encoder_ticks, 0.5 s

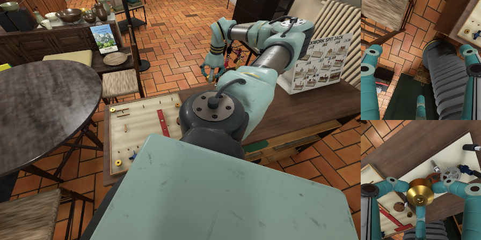R joints 83 117 -99 82 -111 89 -38, 105 -739 163, 1 0 -100, -91 42 0, 44, tips 0 -31 135, 26 15 132, -25 14 132. L joints 112 20 -93 91 -107 114 -56, 487 56 376, 0 0 -100, 0 -100 0, 142, tips 0 82 147, 71 -41 147, -71 -41 147. Torso joints 392. Base. Head -71 53. Camera 48 -73 658, 19 -57 -80, -95 -33 0
2993,3381,921,2985,789,3064,1621,44,0,-31,135,26,15,132,-25,14,132,3319,2273,985,3086,826,3351,1406,142,0,82,147,71,-41,147,-71,-41,147,392,0,0,2048,1240,2651

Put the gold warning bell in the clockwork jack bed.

3014,3380,860,2883,831,3024,1530,29,0,-26,133,18,11,129,-16,10,128,3318,2274,984,3086,825,3350,1407,142,0,82,147,71,-41,147,-71,-41,147,392,0,0,2048,1241,2651
